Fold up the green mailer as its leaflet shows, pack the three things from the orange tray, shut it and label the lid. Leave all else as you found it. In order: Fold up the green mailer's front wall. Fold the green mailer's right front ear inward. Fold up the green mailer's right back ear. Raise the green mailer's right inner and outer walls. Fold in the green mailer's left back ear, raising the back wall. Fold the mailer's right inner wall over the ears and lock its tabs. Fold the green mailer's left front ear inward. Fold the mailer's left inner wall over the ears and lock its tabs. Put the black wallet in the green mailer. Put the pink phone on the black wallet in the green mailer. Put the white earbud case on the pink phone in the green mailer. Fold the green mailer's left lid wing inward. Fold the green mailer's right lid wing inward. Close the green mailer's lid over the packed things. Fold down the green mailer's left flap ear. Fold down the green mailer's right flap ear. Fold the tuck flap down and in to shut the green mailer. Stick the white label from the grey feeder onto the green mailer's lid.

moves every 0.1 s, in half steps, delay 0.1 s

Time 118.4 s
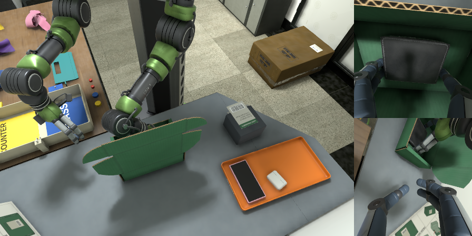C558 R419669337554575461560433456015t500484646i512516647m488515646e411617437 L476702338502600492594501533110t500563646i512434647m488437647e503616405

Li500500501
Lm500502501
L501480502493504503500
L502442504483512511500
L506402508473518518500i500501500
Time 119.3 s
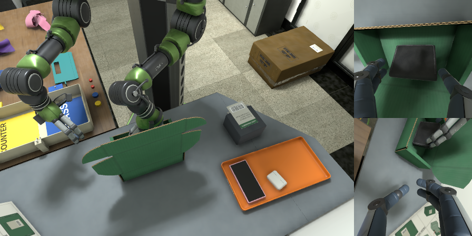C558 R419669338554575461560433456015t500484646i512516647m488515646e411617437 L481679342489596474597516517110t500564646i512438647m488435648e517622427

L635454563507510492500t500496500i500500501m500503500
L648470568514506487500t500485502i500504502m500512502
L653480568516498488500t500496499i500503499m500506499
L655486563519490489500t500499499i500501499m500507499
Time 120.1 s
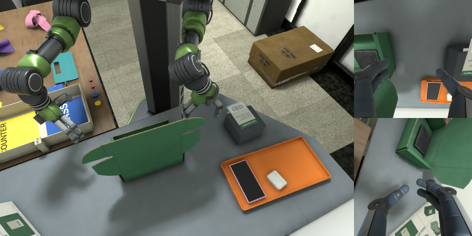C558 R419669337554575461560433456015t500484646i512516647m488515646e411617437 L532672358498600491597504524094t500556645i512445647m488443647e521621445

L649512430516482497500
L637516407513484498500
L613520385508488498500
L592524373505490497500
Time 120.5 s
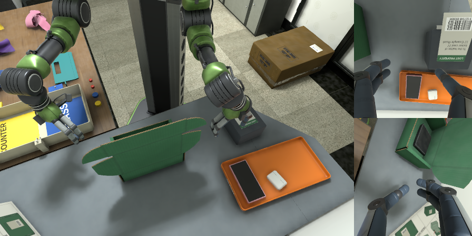C558 R419669337554575461561434456015t500484646i512516647m488515646e411617437 L555675344499600499594501533093t500555645i512446647m488445647e521621424

L565530368
L546534375499496498500
L532536391
L524536411
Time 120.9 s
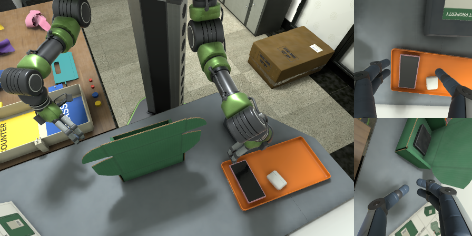C558 R419669337554575461561434456015t500484646i512516647m488515646e411617437 L565681323500600501593500536093t500556645i512445647m488445647e528616400

L517538430
L512536447
L508524470
hold
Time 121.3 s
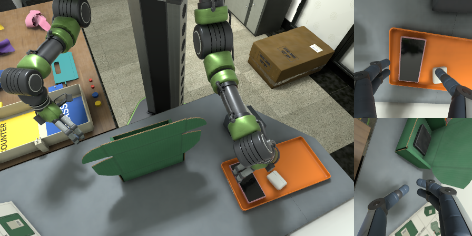C558 R419669337554575461561434456015t500484646i512516647m488515646e411617437 L567687312500600500593500536093t500556645i512445647m488445647e531610388

L501502497
hold
L499498503
Lt500499500i500501500
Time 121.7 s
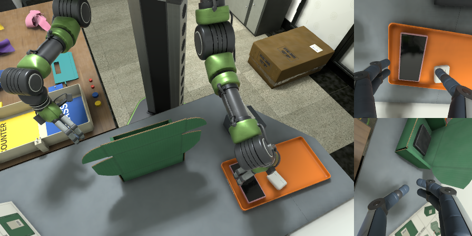C558 R419669337554575461561434456015t500484646i512516647m488515646e411617437 L568688312500600500593500536093t500556645i512445647m488445647e531610387

L498516501t500496500i500505500m500504500
L496544497500504500500
L496560497500506500500t500497500m500504500
L496558497500506500500t500495500i500503500
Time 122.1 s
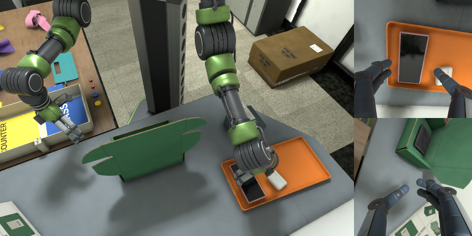C558 R419669337554575461561434456015t500484646i512516647m488515646e411617437 L567693311500600500594500535086t500552645i512450647m488448647e531608384

L498548501t500490500i500507500m500506500
L498540501t500500501i500499500m500501500
L499528503t500503500i500498500
L499514503t500505500
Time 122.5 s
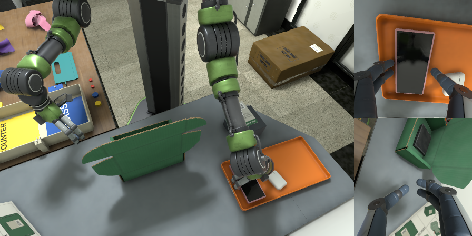C558 R419669337554575461561434456015t500484646i512516647m488515646e411617437 L567701311500600500594500533081t500549646i512451647m488451647e533605379

hold
hold
L498504505
Lt500499500i500501500m500501500
Lt500491500i500509500m500509500
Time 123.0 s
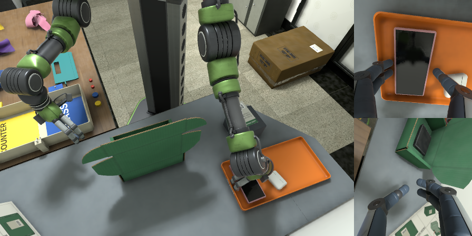C558 R419669337554575461561434456015t500484646i512516647m488515646e411617437 L567701310499600500594501533082t500551646i512451646m488451647e533605379

Lt500488500i500512500m500512500
Lt500488500i500512500m500512500
Lt500488500i500499500m500512500
Lt500494500i500504500m500504500
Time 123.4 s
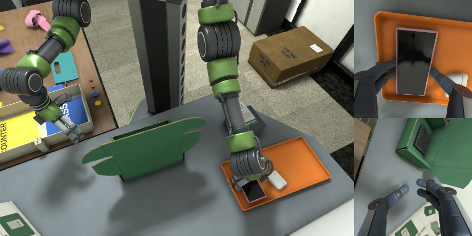C558 R419669337554575461561434456015t500484646i512516647m488515646e411617437 L567701310500600499594500533068t500543646i512457646m488457647e533605379

Lt500484498i500513499m500512499
Lt500475494i500522497m500520497
Lt500473494i500523497m500522497
Lt500473493i500524496m500524496
Lt500473494
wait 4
L499492507
L498472505
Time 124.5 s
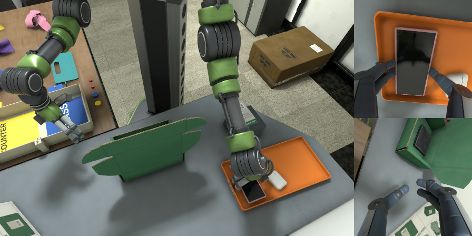C558 R419669337554575461561434456015t500484646i512516647m488515646e411617437 L567701310499600499594501533066t500541645i512458646m488458646e533605379

L500438504
L501404502
L498406505
L498438505
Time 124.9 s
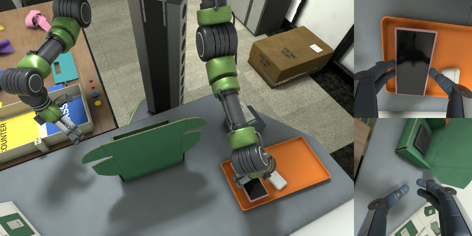C558 R419669337554575462561434456015t500484646i512516647m488515646e411617437 L567691310500600500594500533066t500541645i512458646m488458646e531609386

L497472504
hold
hold
hold
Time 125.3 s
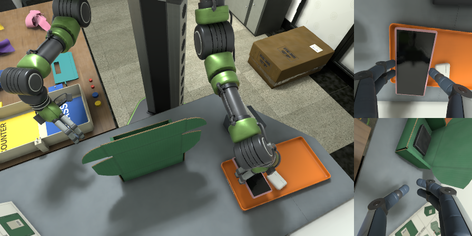C558 R419669337554575461561434456015t500484646i512516647m488515646e411617437 L567686311500600500594500533066t500541645i512458646m488458646e531610387

L490470534500520500500
L480444570500540500500
L468434609500560500500
L462442632500572500500
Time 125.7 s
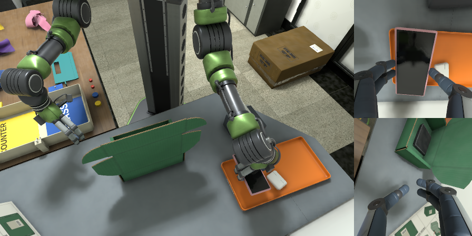C558 R419669337554575462561434456015t500484646i512516647m488515646e411617437 L565681317500600500598500520066t500541645i512458646m488458646e527616401

L452458643500582500500
L440468642500584500500
L418474633499584498500
L394478620500582500500
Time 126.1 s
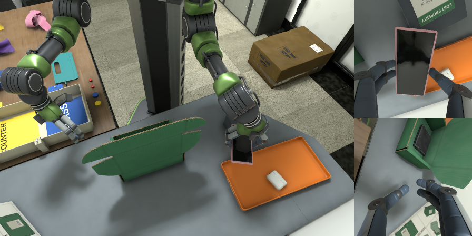C558 R419669337554575461561433456015t500484646i512516647m488515646e411617437 L557674340500600500596500473066t500541645i512458646m488458646e520622433

L371482600500580500500
L357486580500576500500
L347490547498570501500
L343494516499564503500
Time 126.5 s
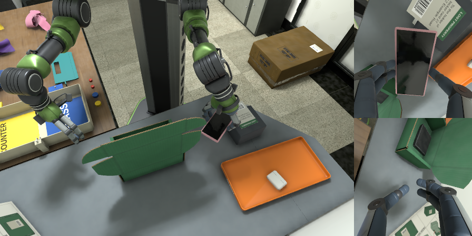C558 R419669337554575461561433456015t500484646i512516647m488515646e411617437 L535672357501600500574499433066t500541645i512458646m488458646e520618457

L343498483501558502500
L343502460502550504500
L342506445501540502500
L343508436499530503500
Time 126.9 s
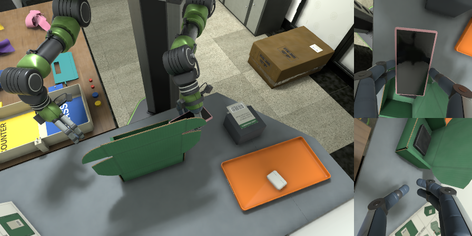C558 R419669337554575461561434456015t500484646i512516647m488515646e411617437 L509672354501600500547500412066t500541645i512458646m488458646e527620450

L345514437499522503500
L352520438499516503500
L380542449501510502500
L415568461
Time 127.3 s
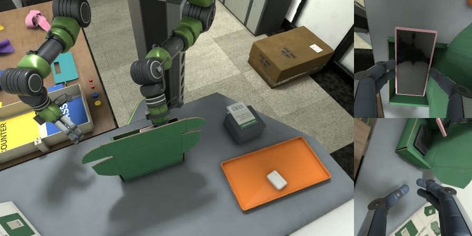C558 R419669337554575461561434456015t500484646i512516647m488515646e411617437 L483675344501600500535499406066t500541645i512458646m488458646e521622433

L451594477
L476606487499500503500
L491586495
L499558498t500477496i500521497m500520497
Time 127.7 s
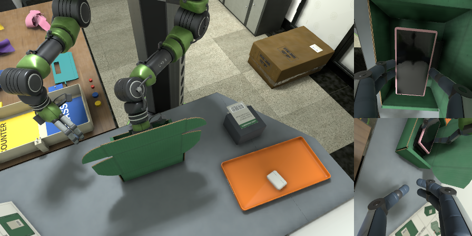C558 R419669337554575461561434456015t500484646i512516647m488515646e411617437 L475691340500600500533500406066t500541645i512458646m488458646e517622427

L500532500t500490499i500509499m500509499
L501522502t500501500i500499500m500499500
Lt500502500i500498500m500498500
L501506502t500502500i500497500m500497500
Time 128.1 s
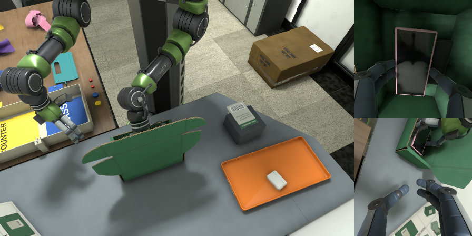C558 R419669337554575461561434456015t500484646i512516647m488515646e411617437 L475697339500600500534500406069t500543645i512456646m488456646e516621426

Lt500503500i500496500m500496500
Lt500506500i500496500m500496500
Lt500507500i500498500m500498500
Lt500507500
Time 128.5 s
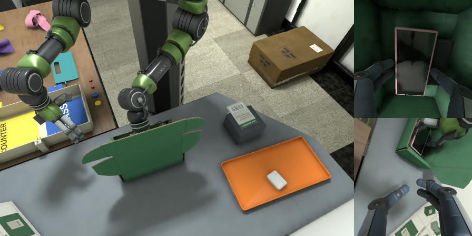C558 R419669337554575461560433456015t500484646i512516647m488515646e411617437 L474697339500600499534500406078t500547645i512452646m488452646e516621426

Lt500505501
hold
L502488504
L502454504
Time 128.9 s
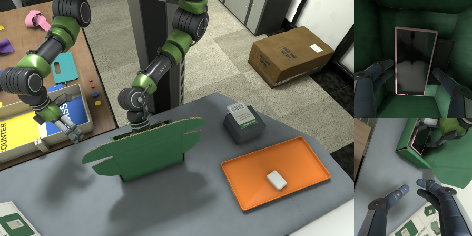C558 R419669337554575461560433456015t500484646i512516647m488515646e411617437 L475697339500600499534500406082t500552646i512452646m488452646e516621426

L507418505t500499500
L519392515500496500500t500497500
L543390528500486500500t500494500i500506500m500505500
L579412544499466503500t500490500
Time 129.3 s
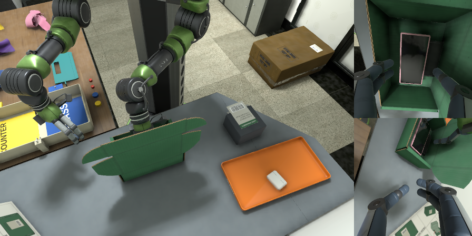C558 R419669337554575461560433456015t500484646i512516647m488515646e411617437 L477682341500600499536500407079t500549646i512453646m488453646e519622430

L615436553498448505500t500495500i500506500m500505500
L638460560496434506500t500495500i500504500m500504500
L641472558496428506500t500496499i500504500m500505500
L633482555495426504500t500499500i500501500m500502500
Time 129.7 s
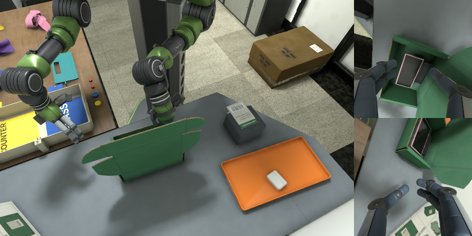C558 R419669337554575461560433456015t500484646i512516647m488515646e411617437 L498673350496600497565500424065t500542645i512460646m488459646e526621443

L624488549495426503500t500499500
L613494545495426503500
L610498538494428501500
L611500526494428501500
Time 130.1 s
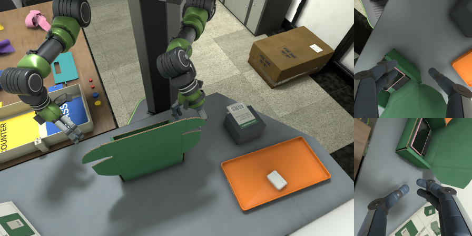C558 R419669337554575461560433456015t500484646i512516647m488515646e411617437 L516671357495600493589501454064t500541645i512460646m488460646e526619452

L619502507494426501500
L628506480493426499500
L637508453493426499500
L643512429492430497500
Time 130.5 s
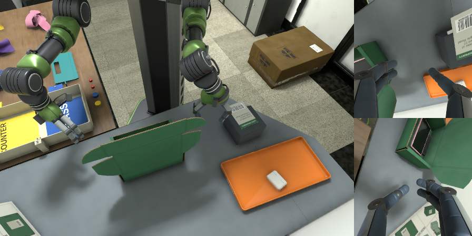C558 R419669337554575461560433456015t500484646i512516647m488515646e411617437 L539672356499599487600501500064t500541645i512460646m488460646e519620449

L642514413494434496500
L636516405494444496500
L626518403496452497500
L618520403496460497500
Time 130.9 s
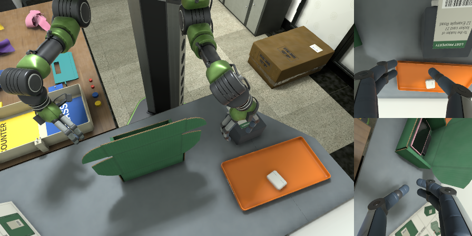C558 R419669337554575461561434456015t500484646i512516647m488515646e411617437 L562675340505599484594501535064t500541645i512460646m488460646e521622427

L609522405496466497500
L602524408496472497500
L592526415496478497500
L580530426498484496500
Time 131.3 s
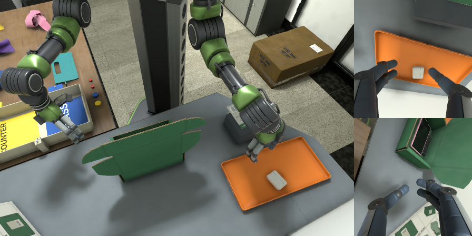C558 R419669337554575461561434456015t500484646i512516647m488515646e411617437 L581680324508598484586501551064t500541645i512460646m488460646e530617405

L569534436498490496500
L561536446499494498500
L548532457
L528520475
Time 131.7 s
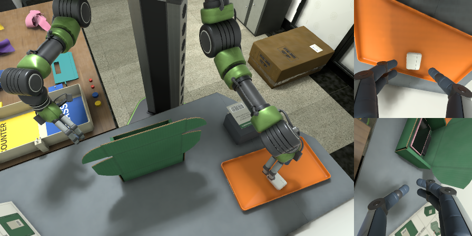C558 R419669337554575461561434456015t500484646i512516647m488515646e411617437 L592686314510598485583500555064t500541645i512460646m488460646e538610390

hold
hold
L499496503
hold
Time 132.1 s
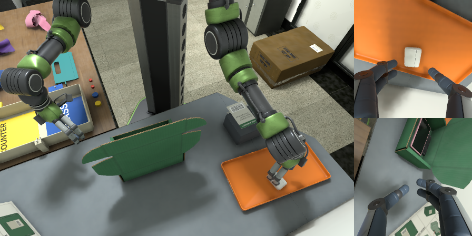C558 R419669337554575461561434456015t500484646i512516647m488515646e411617437 L593688312510598484583500555064t500541645i512460646m488460646e539609388

hold
hold
hold
L501498502
hold
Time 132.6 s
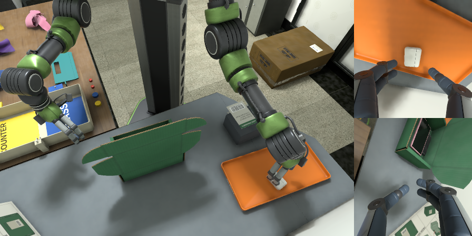C558 R419669337554575461561434456015t500484646i512516647m488515646e411617437 L594688312510598484583500555064t500541645i512460646m488460646e539609388

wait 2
L497522499t500499500i500501500m500501500
L497546495t500495500i500504500m500504500
L497556495500502500500t500497500i500503500m500503500
L498550496t500496500i500503500m500503500
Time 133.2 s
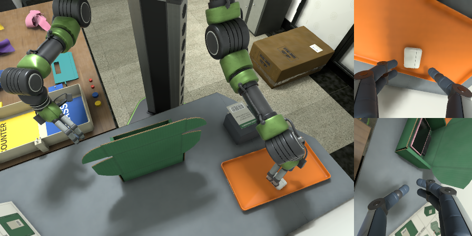C558 R419669337554575461561434456015t500484646i512516647m488515646e411617437 L594692311510598484583500555059t500538646i512462646m488462646e541606384

L498544501t500490498i500508499m500508499
L497536504t500498500i500502500m500502500
L497522504t500501500
Lt500504501
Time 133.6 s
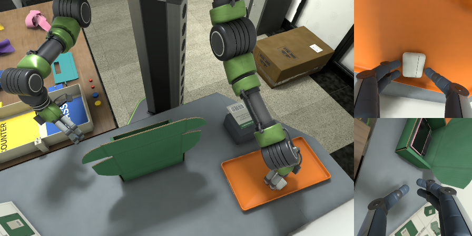C558 R419669337554575461561434456015t500484646i512516647m488515646e411617437 L594700311510598484584500555048t500532645i512467646m488467646e543603380

hold
Li500498501
hold
Lt500496500i500503501m500504500
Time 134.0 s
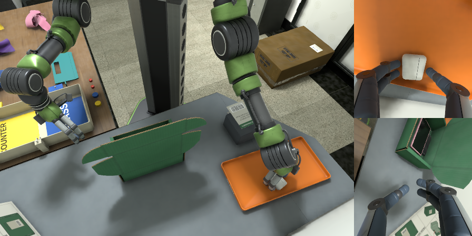C558 R419669337554575461561434456015t500484646i512516647m488515646e411617437 L593701311510598484584500554053t500536646i512466646m488465646e543602378

Lt500488500i500511501m500512500
Lt500488500i500511501
Lt500488500i500512500
Lt500496498i500502499m500503499
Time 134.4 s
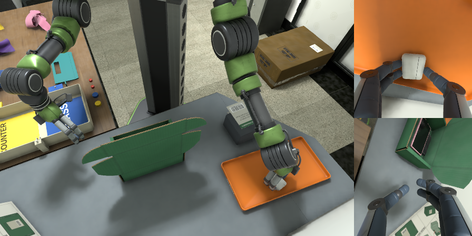C558 R419669337554575461560433456015t500484646i512516647m488515646e411617437 L593700310510598484584501554042t500529647i512470647m488471647e543602378

Lt500490497i500506498m500507498
Lt500485495i500511497m500512497
Lt500484495i500513497m500513496
Lm500514496
hold
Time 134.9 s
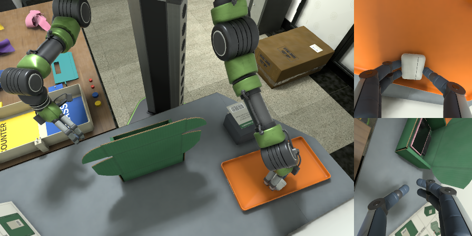C558 R419669337554575461561434456015t500484646i512516647m488515646e411617437 L593701310510598484584501555041t500528645i512470646m488470647e543602378

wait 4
L499498507
L501482506
L500458504
L501426502
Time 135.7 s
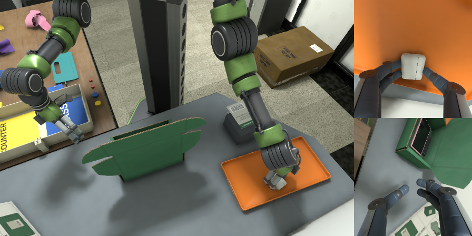C558 R419669337554575461561434456015t500484646i512516647m488515646e411617437 L594699311510598484584500555041t500528645i512470646m488470647e542604381

L497410504
L495428504
hold
L497486504
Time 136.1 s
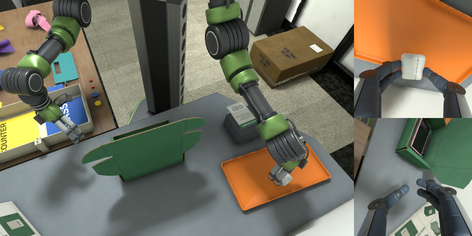C558 R419669337554575461561434456015t500484646i512516647m488515646e411617437 L593687311510598484584500555041t500528645i512470646m488470647e540608387

hold
hold
hold
L469470533500504500500
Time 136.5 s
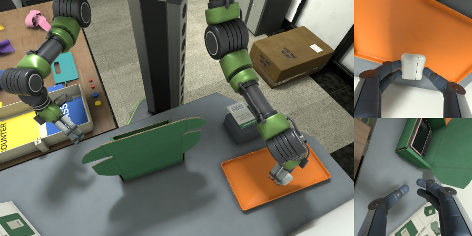C558 R419669337554575461561434456015t500484646i512516647m488515646e411617437 L593687311510598484584500555041t500528645i512470646m488470647e539608387

L436444564500508500500
L408438591500512500500
L398448601500514500500
L393464605500514500500
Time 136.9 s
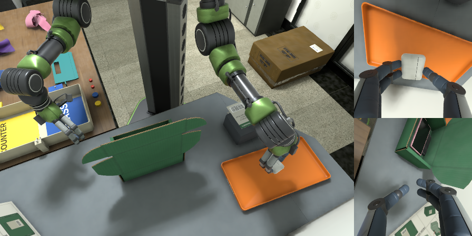C558 R419669337554575461561434456015t500484646i512516647m488515646e411617437 L581678323509598484587500549040t500528645i512470646m488470647e530617404

L393474605500514500500
L390480604500514500500
L385482602500516500500
L376484602500516500500
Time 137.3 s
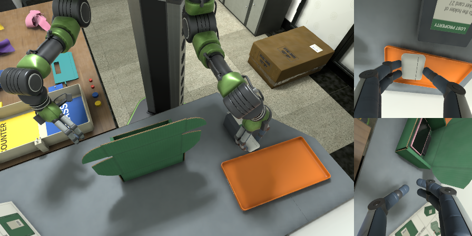C558 R419669337554575461561434456015t500484646i512516647m488515646e411617437 L562674340509598483591500542040t500528645i512470646m488470647e521622427

L366484600501516502500
L355486590499518503500
L348488576496520502500
L345492546493524503500
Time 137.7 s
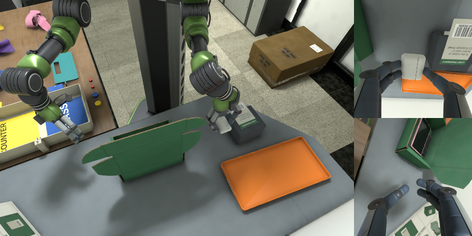C558 R419669337554575461561434456015t500484646i512516647m488515646e411617437 L538672356507598481595500532040t500528645i512470646m488470647e520620447

L346496517491526504500
L346500485487526506500
L346504461486524507500
L346506448486522509500
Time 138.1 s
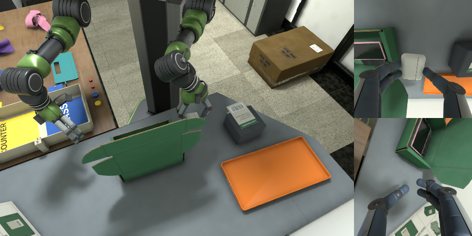C558 R419669337554575461561434456015t500484646i512516647m488515646e411617437 L512672355502597474598503518040t500528645i512470646m488470647e526620447

L347510441489518510500
L351514439492514511500
L359522437494510510500
L385542447503502505500
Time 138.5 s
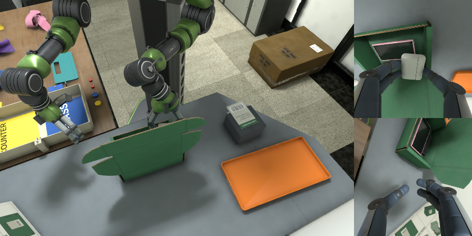C558 R419669337554575461561434456015t500484646i512516647m488515646e411617437 L487674345495595469599508509040t500528645i512470646m488470647e521622432

L418566460511494499500
L453582476517486494500
L477582489519482489500
L491564495515486490500
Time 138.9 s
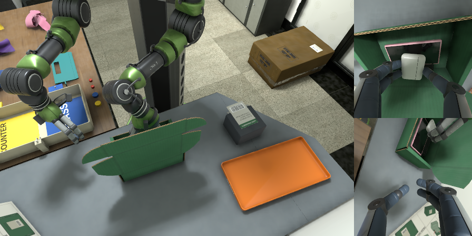C558 R418669337554575461561434456015t500484646i512516647m488515646e411617437 L476687339499597476599504515040t500528645i512470646m488470647e510620419

L497542499510490493500t500487497i500511498m500512497
L501526502t500495499i500505499m500505499
L501520502504498498500t500501500i500499500m500499500
L502514504t500502500i500498500m500498500
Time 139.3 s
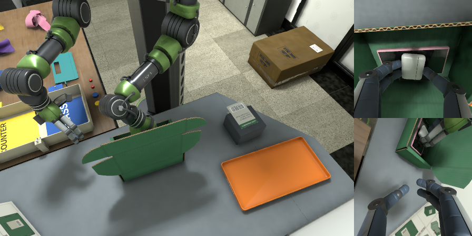C558 R419669337554575461561434456015t500484646i512516647m488515646e411617437 L476693339504598481598500520042t500529646i512469646m488470647e507619414

L501506502500500500500t500502500i500497500m500497500
Lt500503500i500495501m500496500
L501504502i500495501m500497500
Li500495501m500499500
Li500494501
